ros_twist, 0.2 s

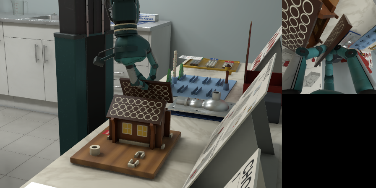R 328 -245 974, 10 51 -85, -22 85 49, 2, tips 0 -15 152, 6 3 150, -5 3 151. Base. Camera 858 -1068 1234, -53 80 -29, 83 56 2

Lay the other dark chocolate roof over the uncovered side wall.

twist: {linear: {x: 0.000, y: -0.004, z: -0.017}, angular: {x: 0.03, y: 0.01, z: 0.00}}
gripper: {position: 0.032}
thumb: {thumb_x: 0.000, thumb_y: 0.000, thumb_z: 0.000}
index: {index_x: 0.000, index_y: 0.000, index_z: 0.000}
middle: {middle_x: 0.000, middle_y: 0.000, middle_z: 0.000}
cmd_vel: {linear: {x: 0.000, y: 0.000}, angular: {z: 0.00}}
